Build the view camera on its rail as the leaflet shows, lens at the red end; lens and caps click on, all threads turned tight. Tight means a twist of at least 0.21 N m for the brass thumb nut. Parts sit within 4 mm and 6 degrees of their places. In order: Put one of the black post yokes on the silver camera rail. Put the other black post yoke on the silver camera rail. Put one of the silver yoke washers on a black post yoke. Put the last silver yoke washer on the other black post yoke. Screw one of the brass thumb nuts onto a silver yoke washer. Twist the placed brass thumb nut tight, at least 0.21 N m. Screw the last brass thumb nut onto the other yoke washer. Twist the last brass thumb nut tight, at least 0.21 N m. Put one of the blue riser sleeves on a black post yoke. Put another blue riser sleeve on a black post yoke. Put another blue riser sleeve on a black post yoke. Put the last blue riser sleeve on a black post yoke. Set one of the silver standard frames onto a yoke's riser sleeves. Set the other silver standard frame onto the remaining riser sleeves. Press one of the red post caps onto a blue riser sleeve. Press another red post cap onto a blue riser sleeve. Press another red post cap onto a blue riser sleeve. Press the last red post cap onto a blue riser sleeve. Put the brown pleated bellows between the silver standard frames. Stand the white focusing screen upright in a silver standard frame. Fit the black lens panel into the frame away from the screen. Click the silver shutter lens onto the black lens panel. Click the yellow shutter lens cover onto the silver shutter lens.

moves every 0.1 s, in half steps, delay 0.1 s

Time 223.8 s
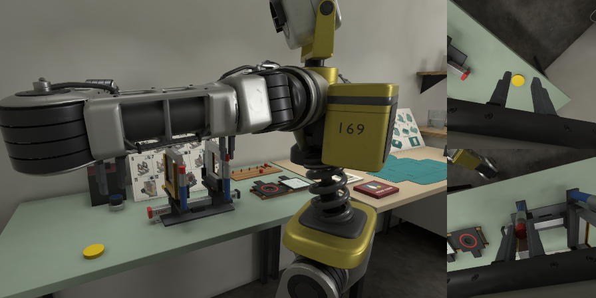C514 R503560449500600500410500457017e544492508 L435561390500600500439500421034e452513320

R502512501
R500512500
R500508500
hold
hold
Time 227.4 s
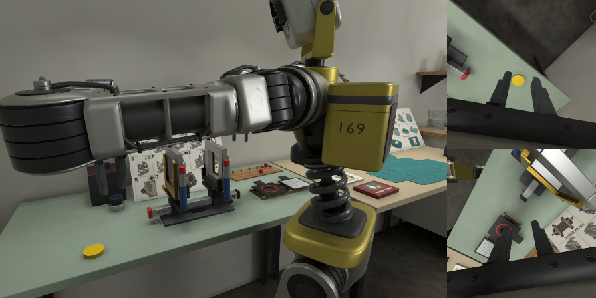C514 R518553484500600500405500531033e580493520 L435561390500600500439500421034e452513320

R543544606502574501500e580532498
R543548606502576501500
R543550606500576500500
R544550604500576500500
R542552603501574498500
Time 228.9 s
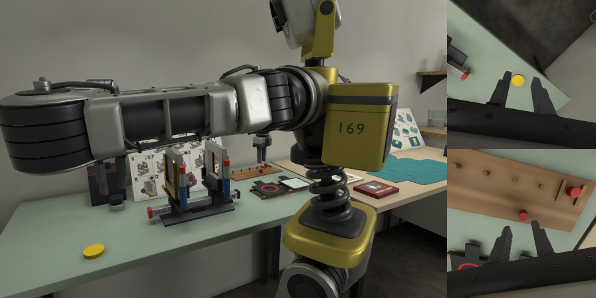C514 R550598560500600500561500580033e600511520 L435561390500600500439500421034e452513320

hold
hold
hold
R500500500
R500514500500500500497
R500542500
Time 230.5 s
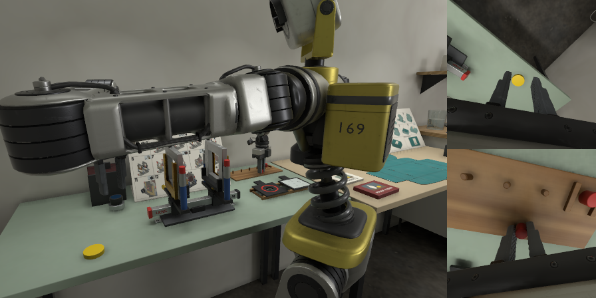C514 R550610561500600500562500579018e595516520 L435561390500600500439500421034e452513320

hold
R498486499
R497462497
R483440483500502500500
R462430464500504500500
R441430448500506500500e499468502
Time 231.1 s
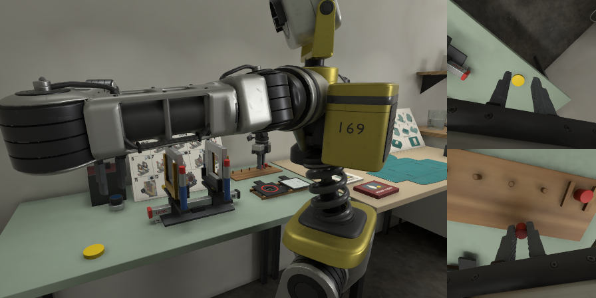C514 R548603559500600500562500578018e598513520 L435561390500600500439500421034e452513320

R426434436500508500500e485470505
R416440428500510500500e471476504
R413446425500512500500e457476505
R413448425499512502500
R411450424499512502500
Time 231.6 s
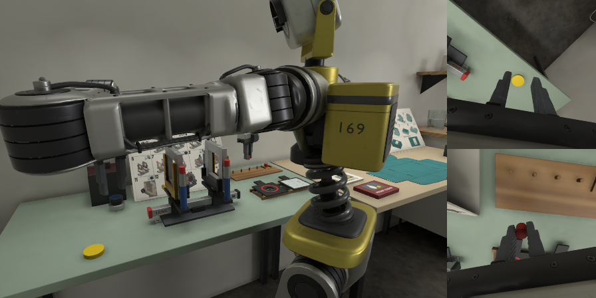C514 R528586542500600501568499573018e593506521 L435561390500600500439500421034e452513320

R409452423498512499500
R409452423498512499500
R409454423499512502500
R409454423499512502500
R409454423500512500500e414472478
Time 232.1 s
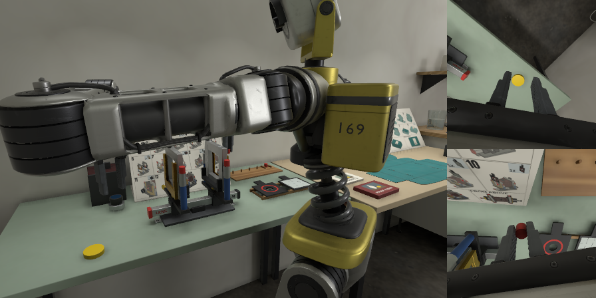C514 R504573522499600501576500565018e574500520 L435561390500600500439500421034e452513320

R409456423500512500500e411470471
R409456423500512500500
R409456423498512499500
R409454423497512501500
R409454423499512502500
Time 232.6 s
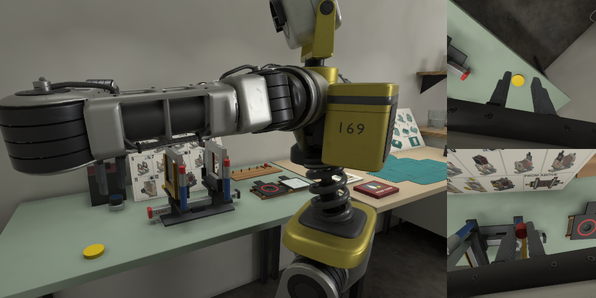C514 R479560501500600501583500555018e550494512 L435561390500600500439500421034e452513320

R410456421500512500500
R410458421500512500500
R420466429500512500500
R436480444500510500500
R458504463
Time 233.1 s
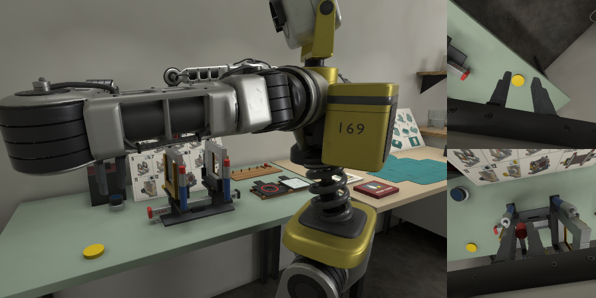C514 R455549480500600500589500546018e526492492 L435561389500600500439500421034e452513320

R479534481499502502500
R493554495
R498556499
R500542500
R500520500
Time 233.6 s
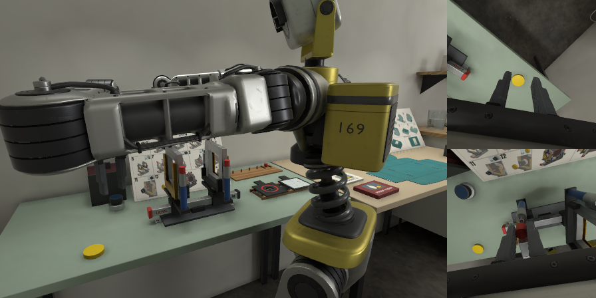C514 R449557475500600500590500543018e521497486 L435561390500600500439500421034e452513320

hold
hold
R499502502
R499506502
R499510502
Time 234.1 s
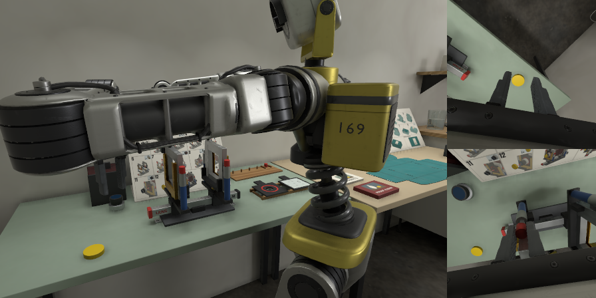C514 R449560475500600500590500543018e521499486 L435561390500600500439500421034e452513320

R500510500
R500508500
hold
hold
hold
R500508500
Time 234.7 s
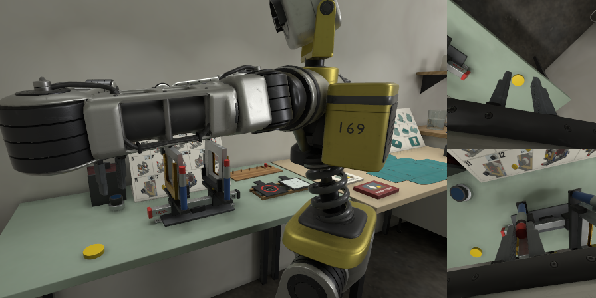C514 R449562475500600500590500543018e520500486 L435561390500600500439500421034e452513320

R500518500
R500522500
R500520500
R500518500
R500516500
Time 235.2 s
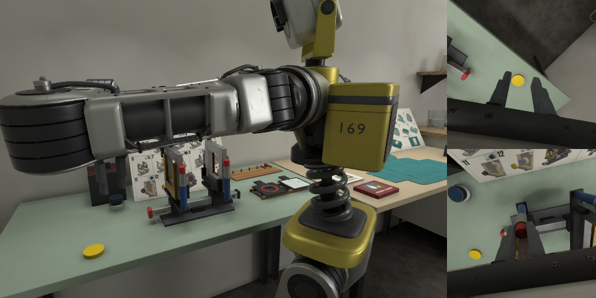C514 R449565475499600500590501543018e520501486 L436560389500600500439500421034e452513320

R500506500
R500496500
R500494500
hold
hold
hold
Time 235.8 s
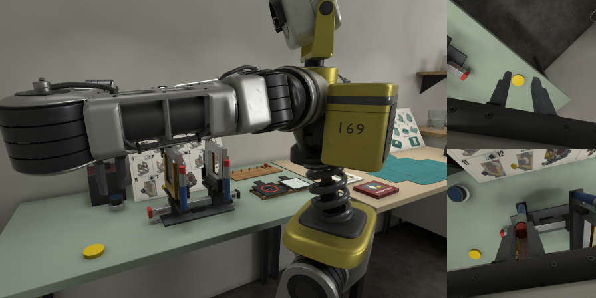C514 R449565475500600500590500543018e520501486 L435561390500600500439500421034e452513320

R500494500500500500515
hold
R500494500
hold
R500498500
R500474500
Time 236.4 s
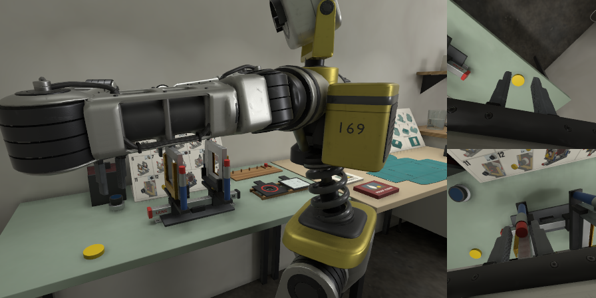C514 R449564475500600500590500543033e520501486 L435561390500600500439500421034e452513320

R500448500
R502438501
R508442507500496500500
R522462526500488500500
R541488543503480499500
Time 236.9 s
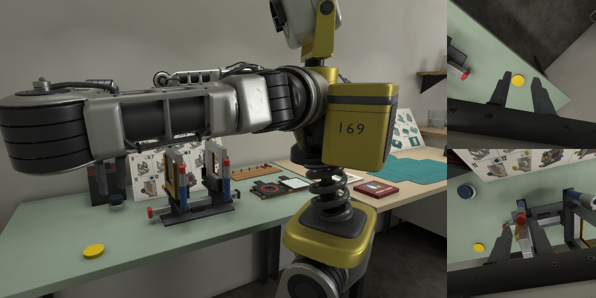C514 R450552476500600500590500544033e522494486 L435561389500600500439500421034e452513320

R563508564505468498500
R579518579505458498500e572490576
R585522586503456497500
R587524586504456495500
R588526584505454493500
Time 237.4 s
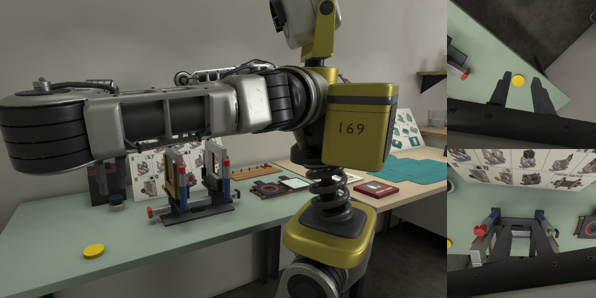C514 R467553493500600504572497569033e538492504 L435561390500600500439500421034e452513320

R588528584505454491500
R590530585504454491500
R589528582504456491500
R589528582504456491500
R588530584504456489500e573508521
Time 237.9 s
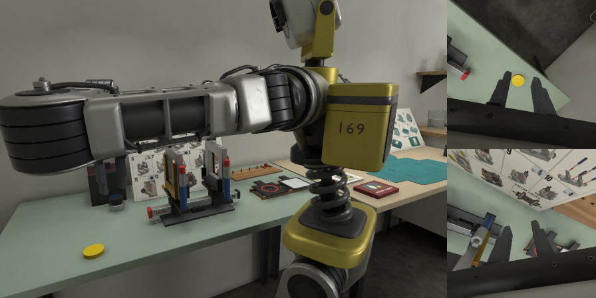C514 R491560516504600509536490593033e560495516 L435561390500600500439500421034e452513320

R588530584502458488500
R586530584500458487500
R588532584501458485500
R585534586501460485500
R585534586501462485500
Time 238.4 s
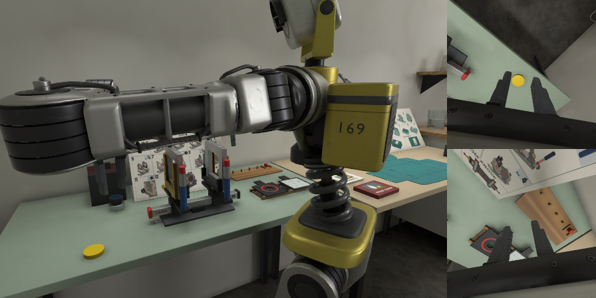C514 R515569539511599513496487599033e579499521 L435561390500600500439500421034e452513320

R584536583499462485500
R584538585499464485500e532512499
R582542584499466485500e522512500
R580544583499468485500
R578550583497470486500
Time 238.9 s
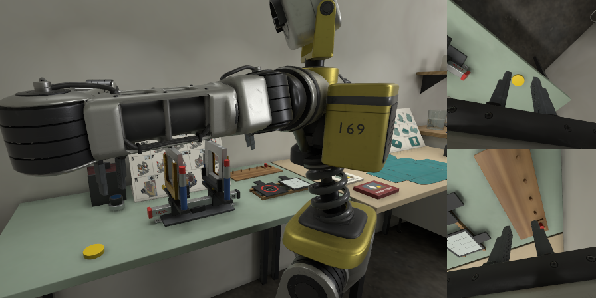C514 R538579562519597518461491592033e589503521 L435561390500600500439500421034e452513320

R576556582497474486500
R567560577499478487500
R549560557500484489500
R531556537500490494500
R513536518501494498500
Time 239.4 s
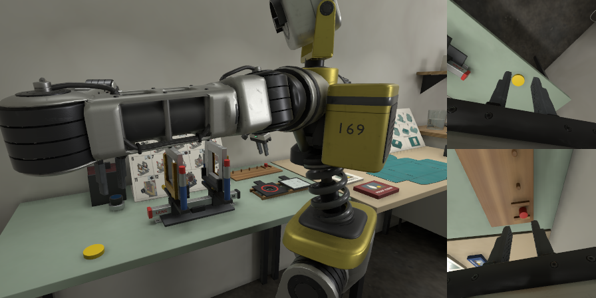C514 R557594582527594520442500581033e586512521 L435561390500600500439500421034e452513320

hold
hold
hold
R503528503500500500497
R506554507500500500497
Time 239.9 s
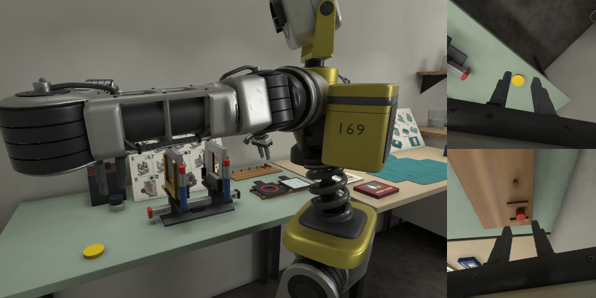C514 R559599584527594521440500580033e584515521 L435561390500600500439500421034e452513320

R505556504
R503538503
R502520501
hold
hold
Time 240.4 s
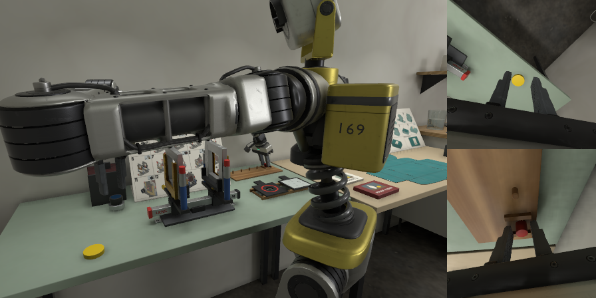C514 R560610585527594521440500580030e579523520 L435561390500600500439500421034e452513320

hold
R500500500500500500470
hold
hold
hold
R500494500
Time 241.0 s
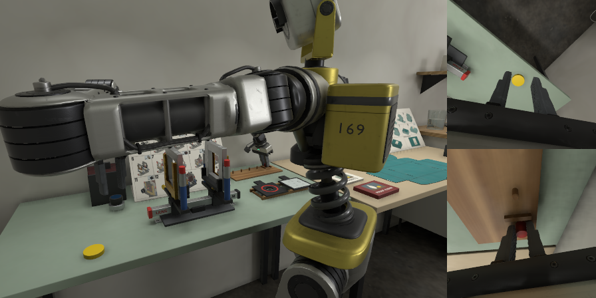C514 R560610585527594521440500580018e579523520 L435561390500600500439500421034e452513320

R498472499
R495448492499502502500
R479430471498508506500
R462422447499514508500e543440505
R446424426498522510500e533444502 Le500500500
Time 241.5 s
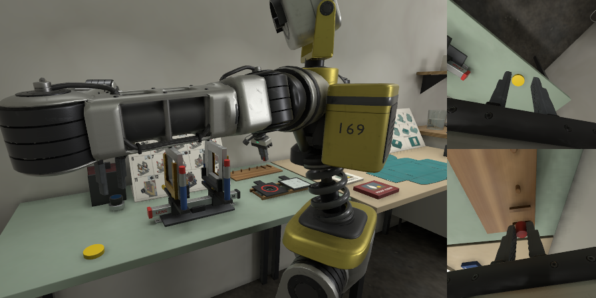C514 R557598581525595520443498582018e585516521 L435561390500600500439500421034e452513320

R436430414496528511500
R432438408494532511500
R428442407495536509500
R427446404495538509500
R423446403493540506500
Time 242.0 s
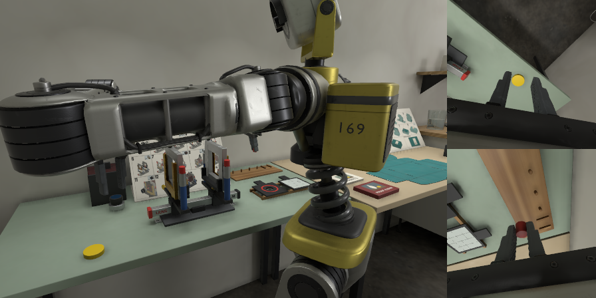C514 R539580557520597511468496595018e590505521 L435561390500600500439500421034e452513320

R423448405492544504500e458474499
R421450404492546504500
R421452404493546502500
R423452405494548500500
R423452405493550497500
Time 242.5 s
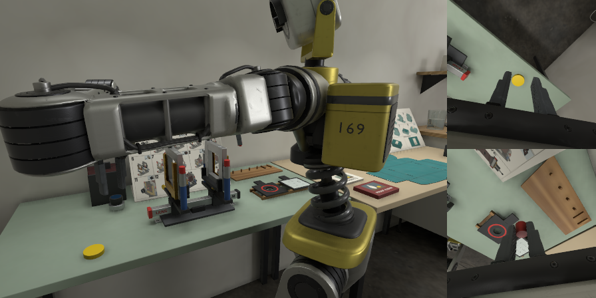C514 R518566532519598497509501600018e579499521 L435561390500600500439500421034e452513320

R422452407493550495500e429476484
R422452407495550492500e423474477
R422452407493552489500e419476472
R419454408493552489500
R424458412496548488500
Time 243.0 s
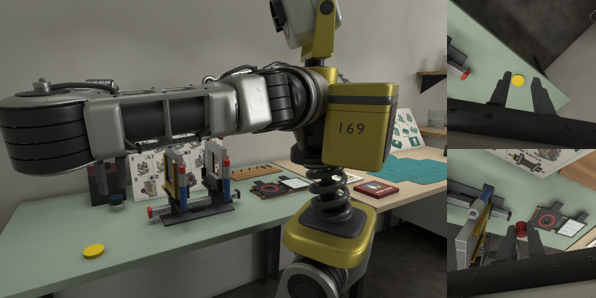C514 R497553506521596483554504584018e560492516 L435561390500600500439500421034e452513320

R436470425496540488500
R451486443496532492500
R471518468498518495500
R488544487499508497500
R497556497
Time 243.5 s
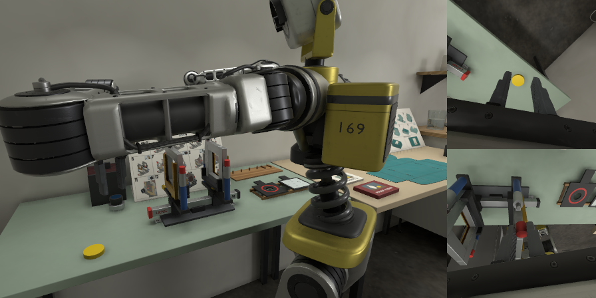C514 R484551491523594474575500566018e543491508 L435561390500600500439500421034e452513320

R500552500
R501532503
hold
R500500500
hold
R500500500
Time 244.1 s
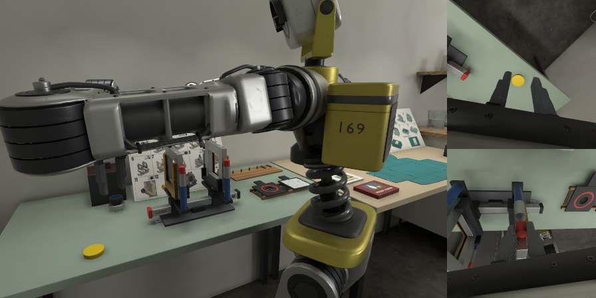C514 R484559491522594474576500565018e542496508 L435561390500600500439500421034e452513320

R500508500
R500516500
hold
R500504500
hold
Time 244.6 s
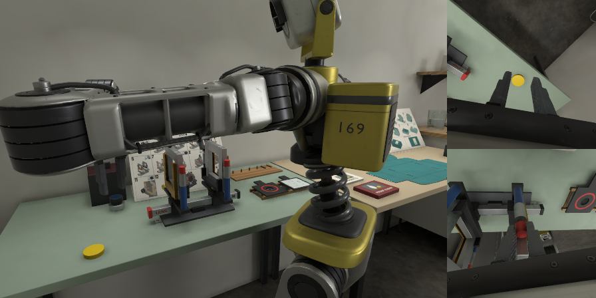C514 R484561491523594474576500565018e542497508 L435561390500600500439500421034e452513320

hold
R500508500
R501516498502500501500
R501522498
R501520498
R501518498
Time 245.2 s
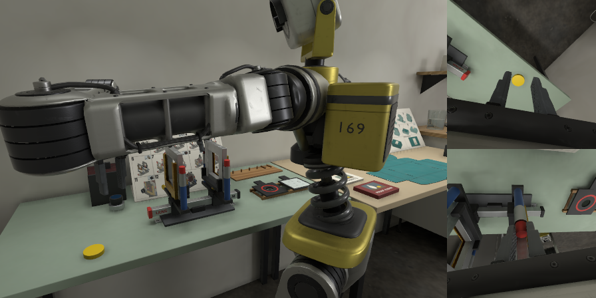C514 R484564491522594475576500565018e542498508 L435561390500600500439500421034e452513320

R501514498
R501506498
R498496499498500499500
R498494499
hold
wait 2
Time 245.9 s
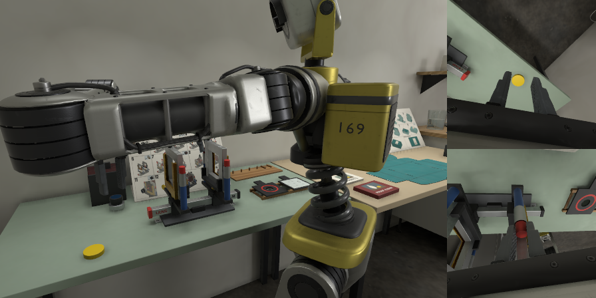C514 R484564491523594474576500565018e542499508 L435561390500600500439500421034e452513320

R498494499499500502536 L477500487500466500532
R497490501 L452500474500434500500
R496476505 L442502467500422500500
R493464512 L441502469500420500500
R501462526 L443500470500420500500
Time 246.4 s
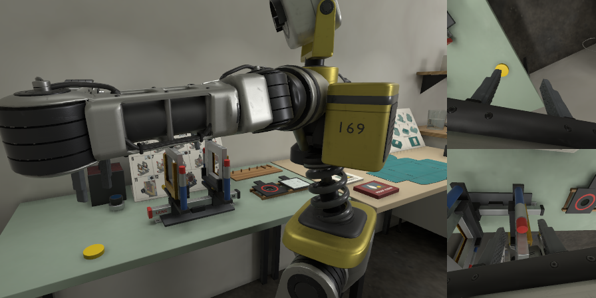C514 R483560492522594474576501565054e542497508 L426561384500600500481500402066e453513318

R515470540 L444500468499420502500
R536474558 L444500468499420502500
R552476573e547484524 L443500470500422500500e497494507
R561482572 L445500471500422500500
R558488560 L443498470499420502500
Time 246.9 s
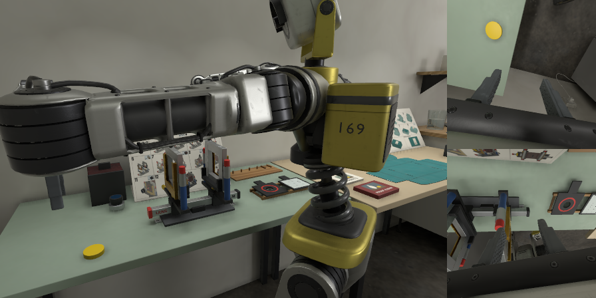C514 R491552506522594474576501565054e549494511 L410561376500600500553500415066e453513318

R539494534 L444500468499420502500
R513498511501500498500 L443500470500422500500
L441502469500422500500
R498500499 L447502471499426502500
L468500482499454502500
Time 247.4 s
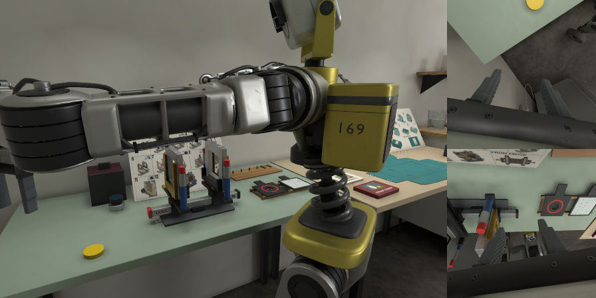C514 R497551512522594474576500565054e556493515 L395561368501600500597499474066e451513322

L489498494
L498498499500498500500
hold
hold
B500500499
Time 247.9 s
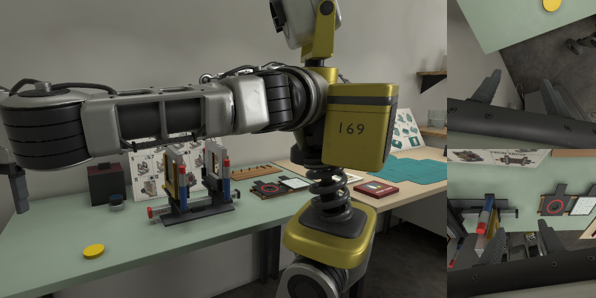C514 R498551512522594474576500565054e556493514 L392561366501600500599499488066e450513324

B500500494
B500500483
B500500470
R503500503 L500500504 B500500459
B500500449
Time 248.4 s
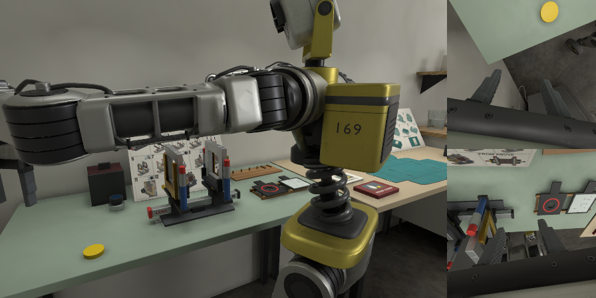C514 R505551516521594473580500560054e562493514 L390561377500600500598500481066e447513329

R502500501 B500500440
B500500432
L501500503 B500500427
R502500501 B499500424
B499500423
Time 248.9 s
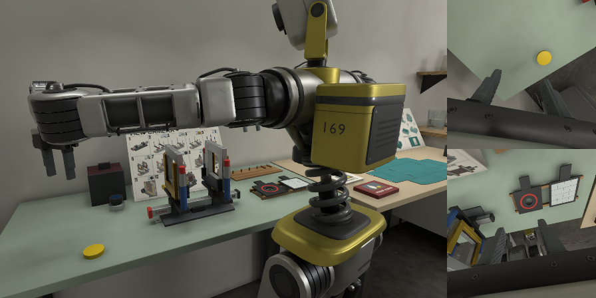C514 R536551525513594468592500539054e590493511 L391561419501600500591499458066e434513358

B500500423
B501500426
B500500431
B500500437
B500500446
